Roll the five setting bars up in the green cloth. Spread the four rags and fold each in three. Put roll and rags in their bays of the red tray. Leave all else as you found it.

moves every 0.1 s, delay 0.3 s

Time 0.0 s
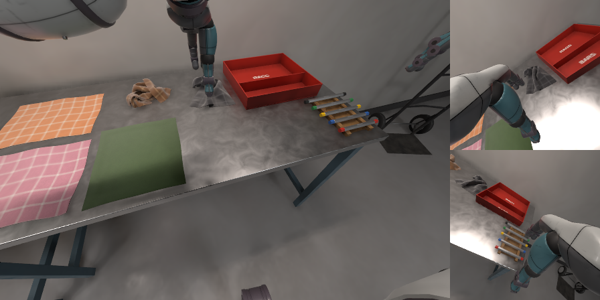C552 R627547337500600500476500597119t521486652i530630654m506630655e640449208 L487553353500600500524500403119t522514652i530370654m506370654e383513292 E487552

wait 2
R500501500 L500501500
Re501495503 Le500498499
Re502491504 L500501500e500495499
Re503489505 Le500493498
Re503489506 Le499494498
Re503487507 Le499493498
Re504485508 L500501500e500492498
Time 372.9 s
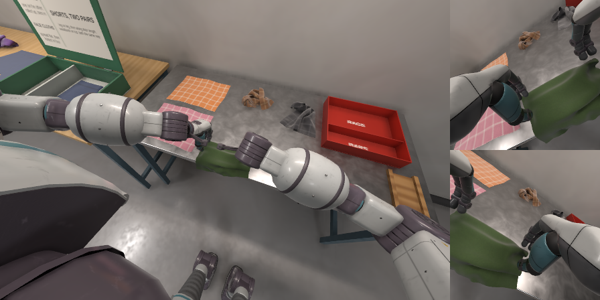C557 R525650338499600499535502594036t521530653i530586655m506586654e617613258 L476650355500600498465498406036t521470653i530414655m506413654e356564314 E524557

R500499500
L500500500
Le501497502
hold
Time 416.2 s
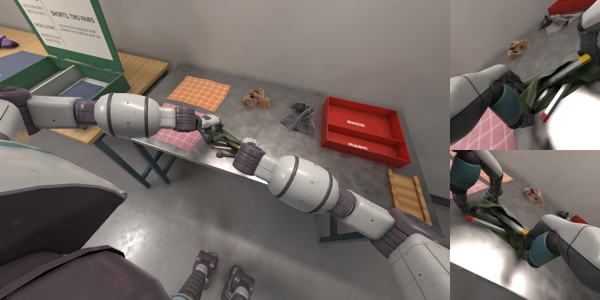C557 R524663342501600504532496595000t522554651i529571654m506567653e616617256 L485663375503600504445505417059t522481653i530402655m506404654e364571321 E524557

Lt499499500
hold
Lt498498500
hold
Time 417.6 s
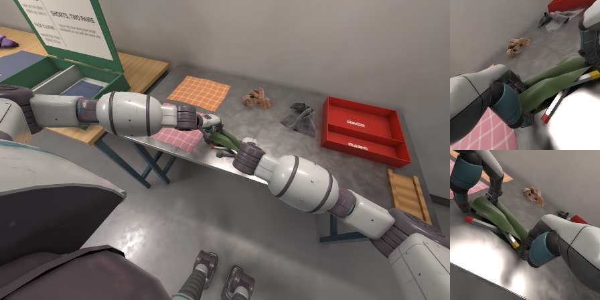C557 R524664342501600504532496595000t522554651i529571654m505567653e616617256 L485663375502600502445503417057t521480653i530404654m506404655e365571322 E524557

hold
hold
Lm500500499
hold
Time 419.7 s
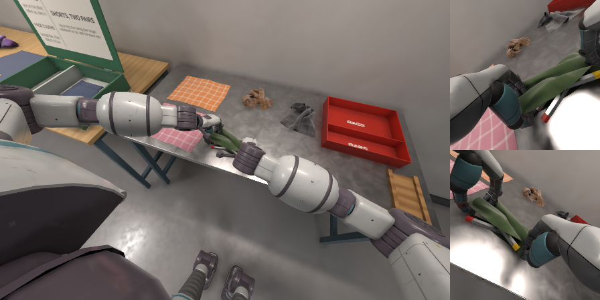C557 R524664342501600504532496595000t522554651i529571654m505567653e616617256 L485663375502600503445503417056t521480653i530404654m506404654e365571322 E524557

hold
hold
hold
hold
hold
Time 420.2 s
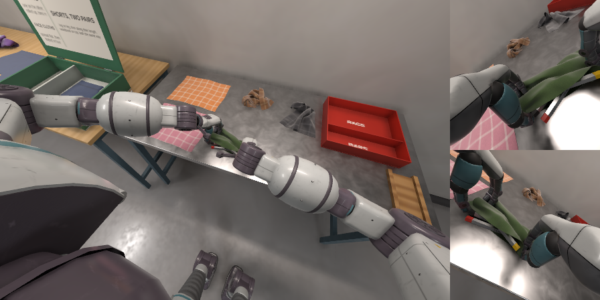C557 R524664342501600504532496595000t522554651i529571654m505567653e616617256 L485663375502600502445503417056t521480653i530404654m506404655e365571322 E524557

Lt499500500
hold
hold
hold
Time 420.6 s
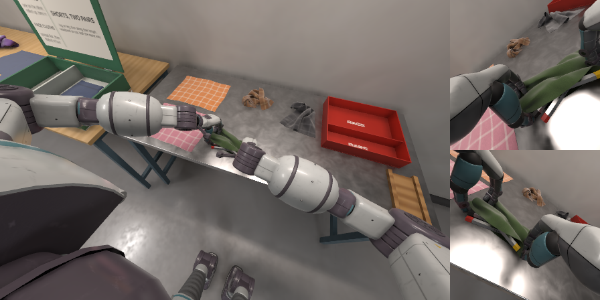C557 R524664342501600504532496595000t522554651i529571654m505567653e616617256 L485663375502600502445503417056t521480653i530404654m506404654e365571322 E524557

hold
hold
Lt500501500
hold
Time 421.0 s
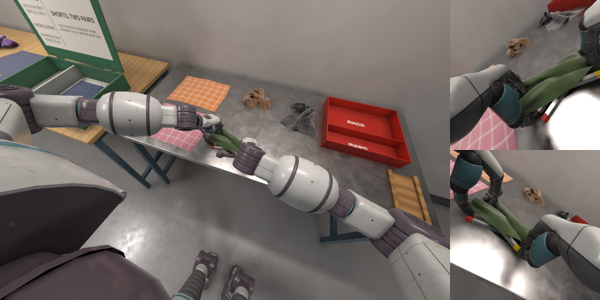C557 R524664342501600504532496595000t522554651i529571654m505567653e616617256 L485663375502600502445503417056t521480653i530404654m506404654e365571322 E524557

hold
hold
hold
hold
hold
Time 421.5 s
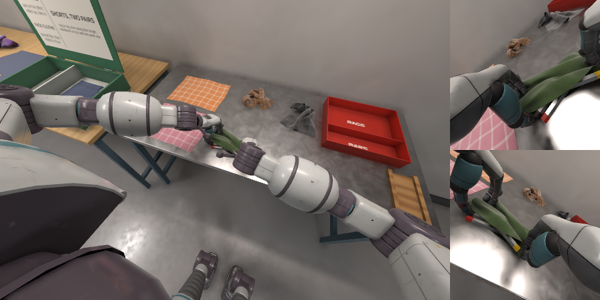C557 R524664342501600504532496595000t522554651i529571654m505567653e616617256 L485663375502600502445503417056t521480653i530404654m506404654e365571322 E524557

hold
hold
hold
hold
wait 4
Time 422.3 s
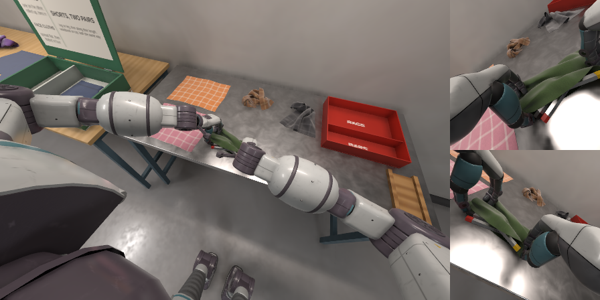C557 R524664342501600504532496595000t522554651i529571654m505567653e616617256 L485663375502600502445503417056t521480653i530404654m506404654e365571322 E524557

hold
R501502501 L499499500
R501499501 L498495500
R502495502 L498490501
R503491502m501492497 L497486500
R503488503 L497484500
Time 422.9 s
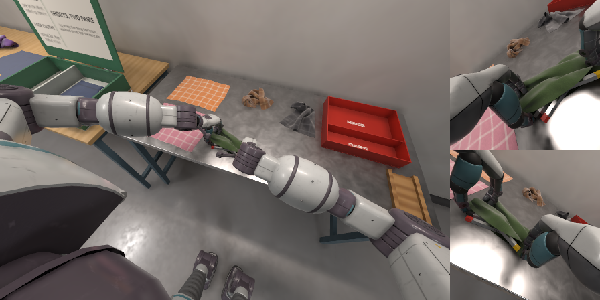C557 R524664342501600504532496595000t522554651i529571654m505567653e616617256 L485663375502600502445503417056t521480653i530404654m506404654e365571322 E524557

R503487503i500479491 L497484499
R502487503m501492496e503493507 L498484499
R502488503 L497484500
R502489503 L497485501
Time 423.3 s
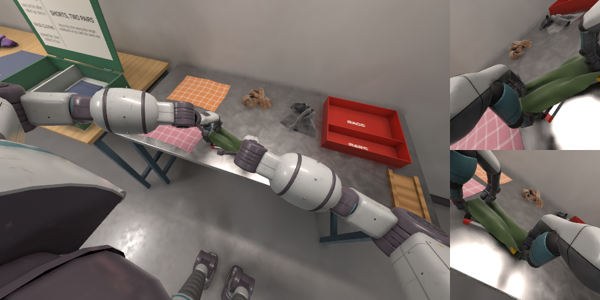C557 R525660343501600504532496595000t522554651i529570654m506567653e616615257 L484658375502600503445504417057t521481653i530404654m506403655e362568320 E524557

R503490503 L498487500
R502492502 L498490500
R501494501 L498493500
L499496500
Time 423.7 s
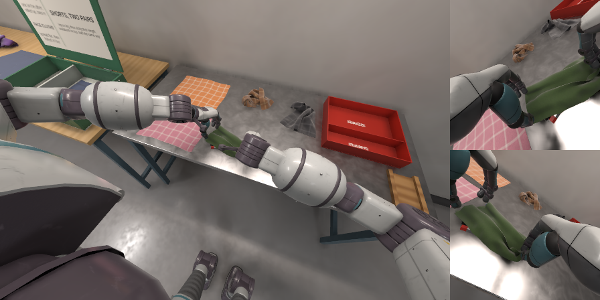C557 R526654344501600504532496595000t522554651i527570654m506567653e617613259 L483651375502600503445504417057t521481653i530404654m506403655e360565319 E524557

R500500500i502483493
hold
hold
hold
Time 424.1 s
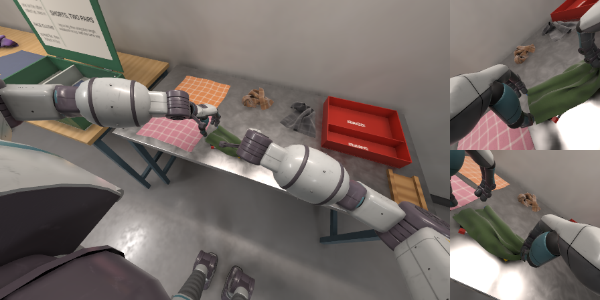C557 R526652345501600504532496595000t522555650i527567653m506567653e618612259 L482647375502600503445504417057t521481653i530404654m506403655e359563319 E524557

Rm501491496
hold
hold
hold
Rt502524489
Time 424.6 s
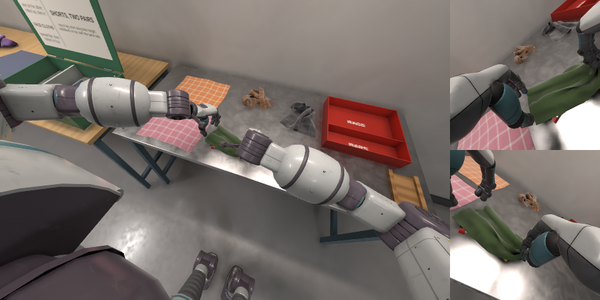C557 R526652345501600504532496595000t523555651i530567654m506567653e618612259 L482647375502600503445503417057t521481653i530404654m506403655e359563319 E524557

hold
Ri499482492
hold
hold
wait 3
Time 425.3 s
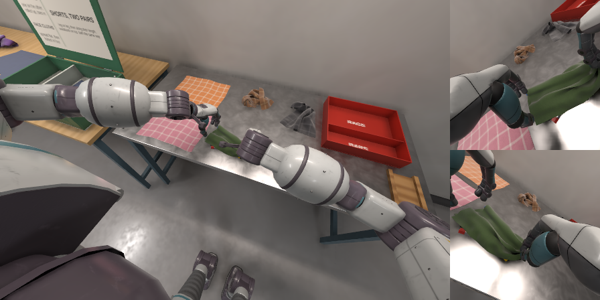C557 R526652345501600504532496595000t523555651i529568654m506567653e618612259 L482647375502600503445503417057t521481653i530404654m506403655e359563319 E524557

hold
hold
hold
hold
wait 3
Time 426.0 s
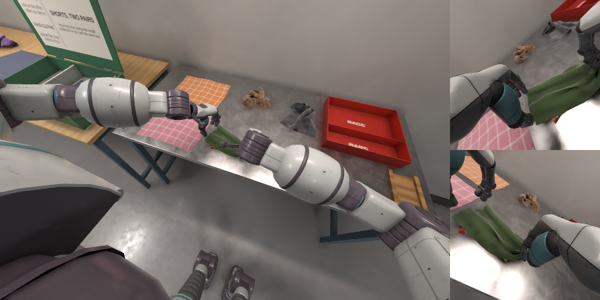C557 R526652345501600504532496595000t523555651i529568654m506567653e618612259 L482647375502600503445503417057t521481653i530404654m506403655e359563319 E524557

hold
hold
hold
hold
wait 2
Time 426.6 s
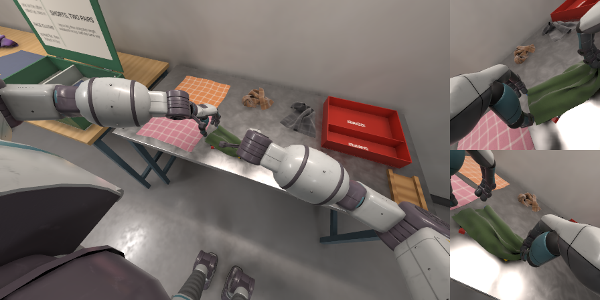C557 R526652345501600504532496595000t523555651i529568654m506567653e618612259 L482647375502600503445503417057t521481653i530404654m506403655e359563319 E524557

hold
hold
hold
hold
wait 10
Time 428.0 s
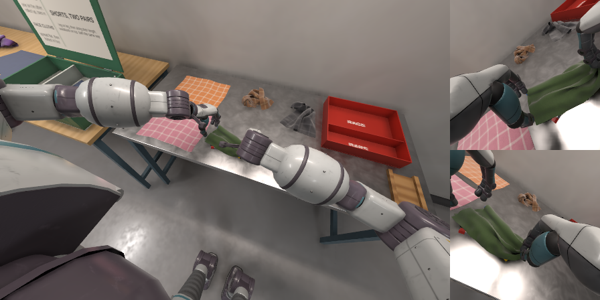C557 R526652345501600504532496595000t523555651i529568654m506567653e618612259 L482647375502600503445503417057t521481653i530404654m506403655e359563319 E524557

hold
hold
hold
hold
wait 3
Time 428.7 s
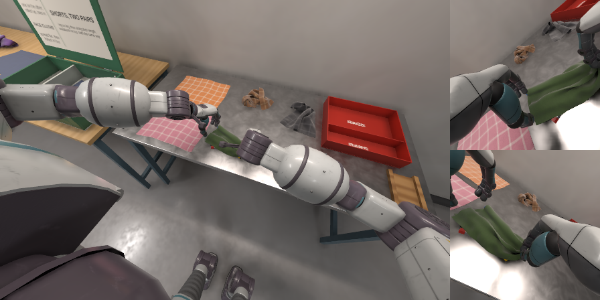C557 R526652345501600504532496595000t523555651i529568654m506567653e618612259 L482647375502600503445503417057t521481653i530404654m506403655e359563319 E524557

hold
hold
hold
hold
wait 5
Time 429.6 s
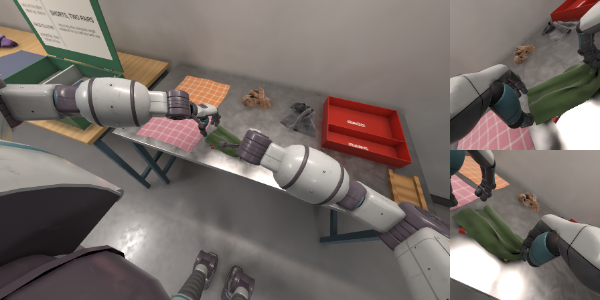C557 R526652345501600504532496595000t523555651i529568654m506567653e618612259 L482647375502600503445503417057t521481653i530404654m506403655e359563319 E524557

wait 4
R501497502500501500500
R502494504
R503491507500502500500
R504491507500503499500
R505490508500504499500
R505489509500504500500
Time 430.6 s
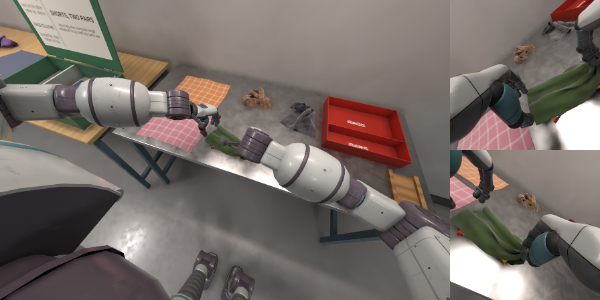C557 R527650346501600504533496594000t523555651i529568654m506567653e618612260 L482647375502600503445503417057t521481653i530404654m506403655e359563319 E524557

R505489510500503500500e499493508
R505491510500503500500e499493508
R506492512500503500500e498494508
R507494513500504500500e498496507
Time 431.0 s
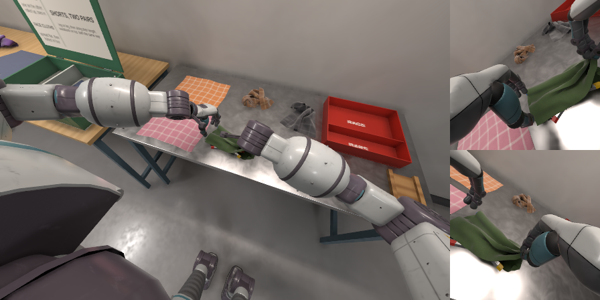C557 R529646349501600504538496592000t523555651i529568654m506567653e617610262 L482647375502600503445503417057t521481653i530404654m506403655e359563319 E524557

R508494515500504500500
R509494516500504500500
R510495515500503500500
R509495514500503500500
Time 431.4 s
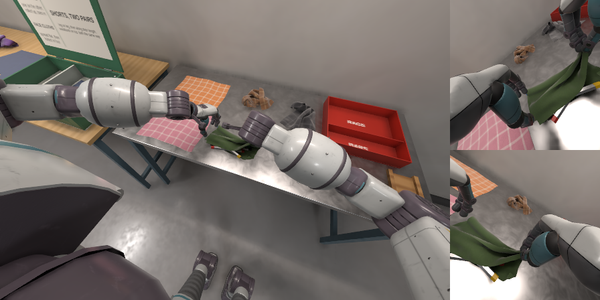C557 R532643355501600503543496590000t523555651i529568654m506567653e616608266 L482648375502600503445503417057t521481653i530404654m506403655e359563319 E524557

R507497512
R504498509501502499500
R502499504
hold
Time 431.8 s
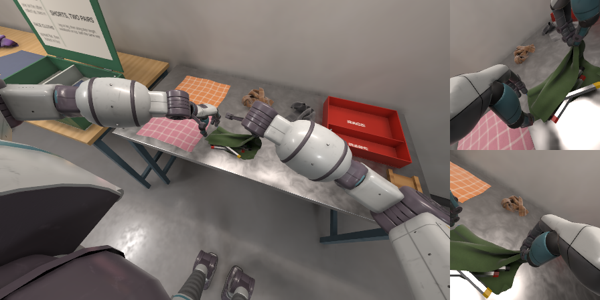C557 R535641361501600503547497588000t523555651i529568654m506567653e615607268 L482647375502600503445503417057t521481653i530404654m506403655e359563319 E524557

R501500500500500500500
hold
hold
hold
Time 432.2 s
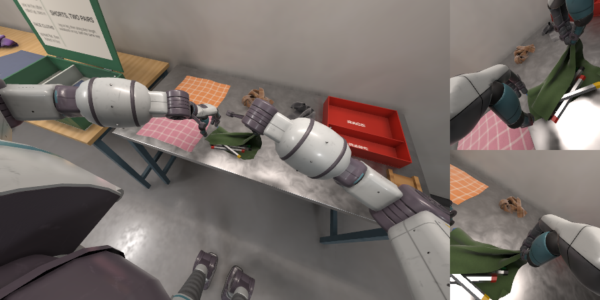C557 R536640362502600504548496588000t523555651i529568654m506567653e615606269 L482648375502600503445503417057t521481653i530404654m506403655e360563319 E524557

hold
hold
hold
hold
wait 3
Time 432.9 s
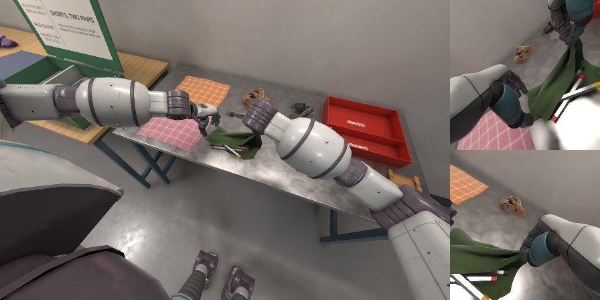C557 R536640362502600504548496588000t523555651i529568654m506567653e615606269 L482648375502600503445503417057t521481653i530404654m506403655e359563319 E524557

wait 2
R503501505 L501500502t500498500i500502500m500502500
R507502510 L502499504t500497500m500501500
R511503515500501500500e502495503 L503499507t501486498i499508499m500504499
R513504518e503494503 L503499508t500498500i500502500m500503500
R515504520500501500500e502494503 L503499509t500497500i500504500m500505500e505498505
R515505520e501496502 L504499510t499499501i500503501m500505501
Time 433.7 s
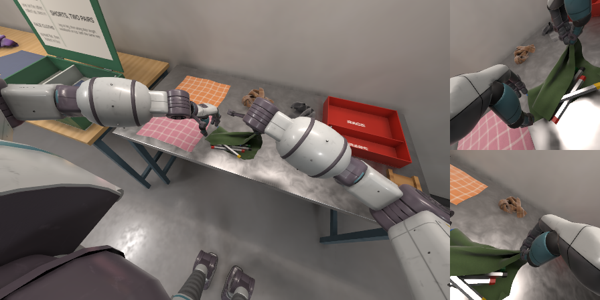C557 R538641365502600504548496588000t523555651i529568654m506567653e615606269 L483647375502600503445503417055t521480653i530405655m506405655e360563319 E524557

R514505519e501497502 L505498511m500505500
R513507517e500499502 L504500511t500495500i500505500m500505500
R512508516e500499501 L504498512t500496500i500506500m500506500
R510510515e499500501 L504498513t500494500i500506500m500505500
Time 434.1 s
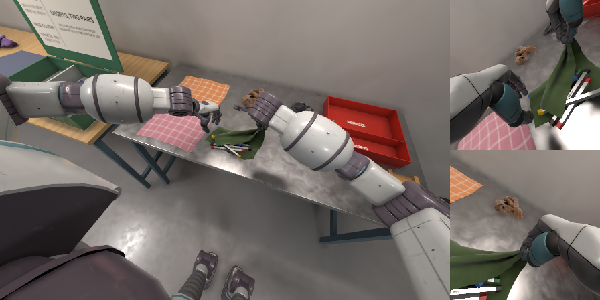C557 R543643372502600503549496587000t523555651i529568654m506567653e616604270 L484647379502600503445504417044t522474653i530410654m506409655e362563321 E524557

R509514514e498501500 L505498513t500496500i500505500m500505500
R509517513e497503500 L505499511t500495500i500506500m500505500
R510519513e497503500 L505498511t500496500i500506500m500505500
R509520512 L503499510t500494500i500506500m500505500
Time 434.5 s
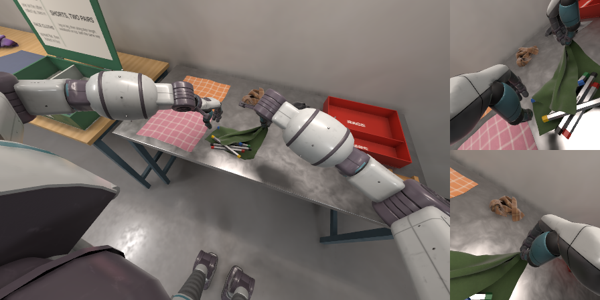C557 R548646379502600503549496587000t523555651i529568654m506567653e615603271 L486646384502600503445503417032t521468653i530416655m506416655e364564323 E524557

R508518511 L503499509i500506500m500505500
R507516510 L503499508t500495500i500506500m500505500
R506513508 L502499506t500495500i500506500m500505500
R504510506 L502499504t500495500i500506500m500505500
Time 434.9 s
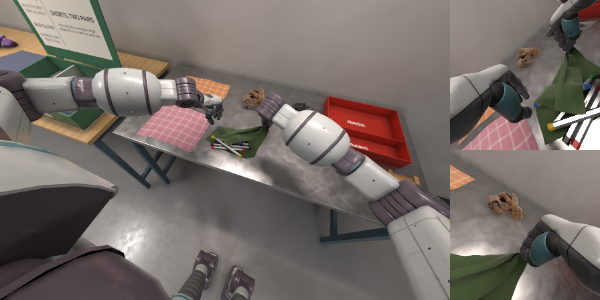C557 R552653384502600503549497587000t523555651i529568654m506567654e614604271 L488646388502600503445503417022t522464653i530423655m506421655e366565326 E524557

Lt500495500i500507500m500505500
Lt500495500m500506500
Lt500495500m500506500
R500500500 Lt499495500
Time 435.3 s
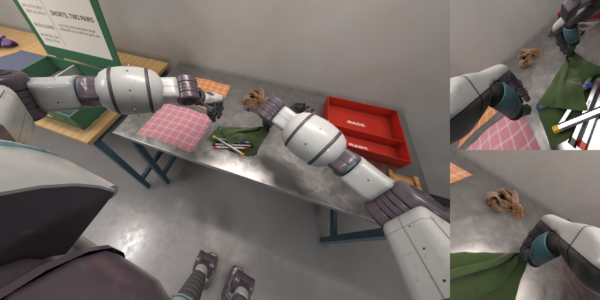C557 R554659388502600503549496587000t523555651i529568654m506567654e613606271 L488645391502600503445503417009t522458653i530430655m506427655e368565327 E524557

Lt500495498i500504498m500502499
L500500501t501485494i499511495m500505497
Lt502480492i499514494m500507496
Lt502480493
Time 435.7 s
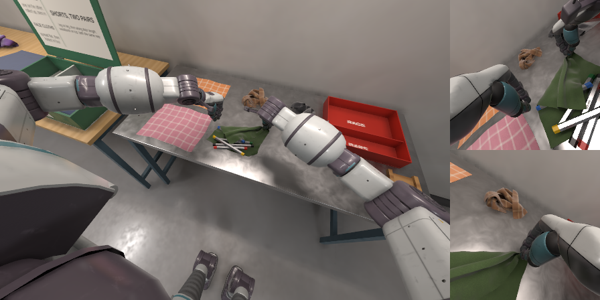C557 R554660389502600504549496587000t523555651i529568654m506567654e612606271 L489645391502600503445503417000t522452654i530435655m506435655e368566327 E524557

Lt502489497i500508497m500502500
Lt501497499i501503499m500499501
Lt501501499i501501499m500498501
hold
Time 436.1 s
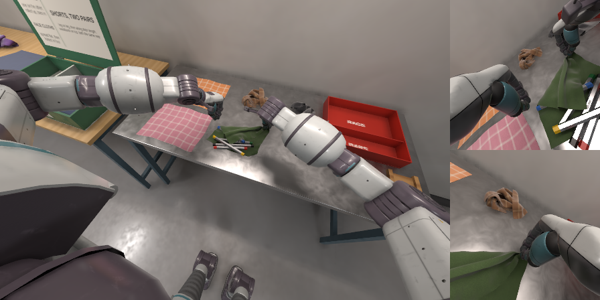C557 R554660389502600504549496587000t523555651i529568654m506567654e612606271 L489645392502600503445503417000t520448652i529436655m506439652e368566327 E524557

hold
Lt500499500
hold
R500501500 L501500500t500498500
R501503501 L503500499
R501504502 L505500499499501501500
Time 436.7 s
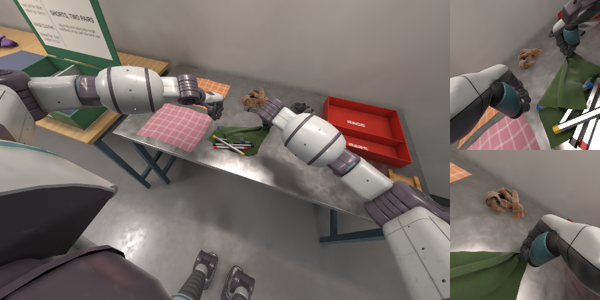C557 R554660389502600504549496587000t523555651i529568654m506567654e612606271 L489645392502600503445503417000t521450652i531435654m505437654e368566327 E524557

R501505502 L506500499i499502500
Rt502520490i500485493m500493496 L507500500499501501500t501498500
Rt500503498i501498498m500503499 L507500499498501501500
Rt499483502i501513501m500515501 L509500498498501501500
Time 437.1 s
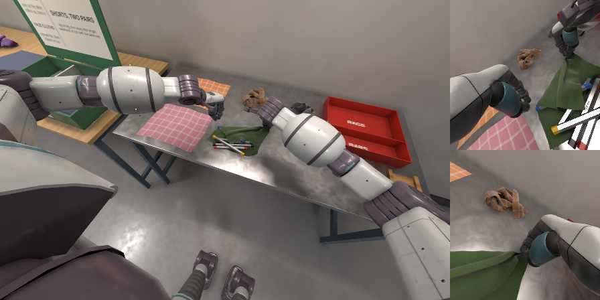C557 R555661389502600504549496587000t523555651i529568654m506567654e612606271 L490645391502600502444503417000t521450652i531435654m505437654e369566328 E524557

Rt498476503i501517501m500518501 L510500498498501501500i500503499
Rt498473503m500517501 L511500498498501502500
Rt499486501m500507500 L511499498498501502500
R501497500t500496500i500503500 L512499497498501501500
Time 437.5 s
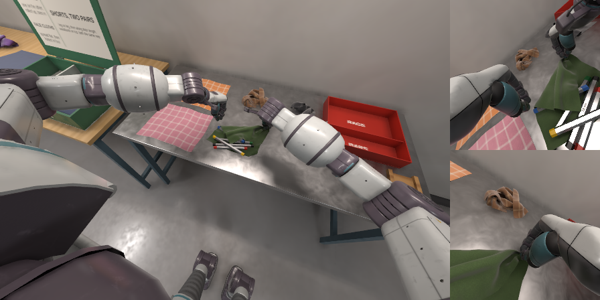C557 R555661389502600504549496587000t523554650i529569653m506569653e612607271 L492645391500600500443501418000t520450653i530435655m505437654e371567329 E524557

R502492499500499500500 L512499497498501501500
R503485497500497500500e510491499 L515501496498501502500
R505478494500495500500e515487497 L519503495498500502500
R507475493500495501500e517487495 L524505492497500502500
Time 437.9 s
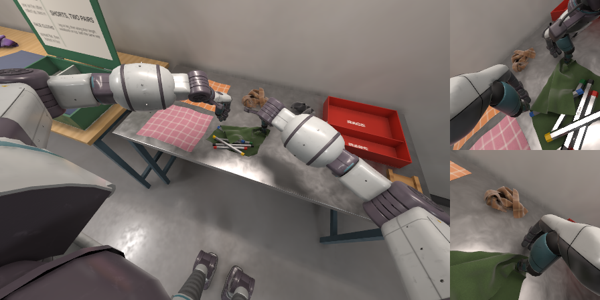C557 R555661389502600504549496587036t521529653i530585654m506587654e612607271 L497645390498600497442497419000t521450653i530435655m505437654e375568332 E524557

R509477492499494501500 L529508490497500502500e526508515
R512481489499494500500 L531511488497500502500t501497499
R517484486499494500500 L532512489497500502500
R523487481499493501500 L528513491498500502500
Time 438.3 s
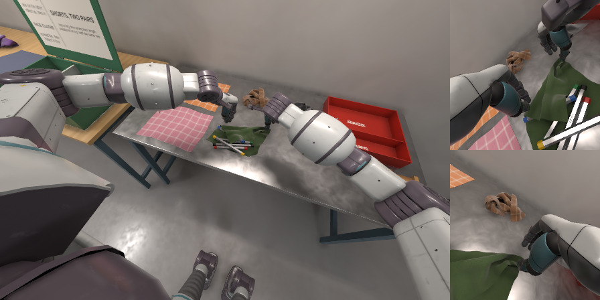C557 R557654388502600504545495589036t521530653i530586654m506586654e618602270 L504646388496600494442493419000t521450653i530435655m505437654e382571336 E524557

R529490476498493501500 L522513492499500502500
R533490473498493501500e532485468 L516513494
R533491473498493501500e531484467 L510514497t501498499
R530493476498494501500e526486470 L506516499
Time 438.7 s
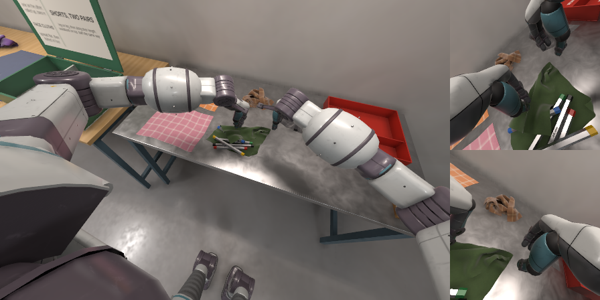C557 R563646381501600503536496593035t521530653i530586654m506586654e626598263 L518651383493599489442487420000t521450653i530435655m505436654e394576342 E524557

R523496481498495501500e519490475 L504517499
R515497489e512493484 L503516500i500502499
R507498495 L503512500
L502509500
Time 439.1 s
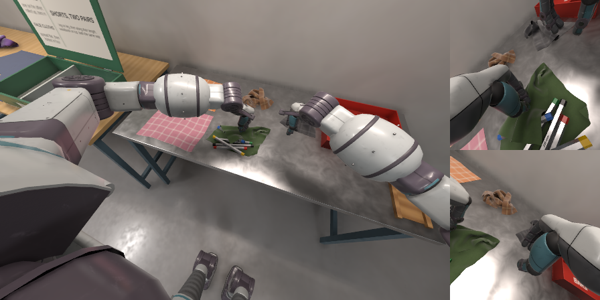C557 R577642371500600501527499596035t521530653i530586654m506586654e639593250 L522657382492599489442486420000t521450652i530435655m505436654e399580343 E524557

Lt502487496i499513496m501504498
Lt504475490i498521492m501507496
Lt505469486i498525489m501509495
Lt505470487
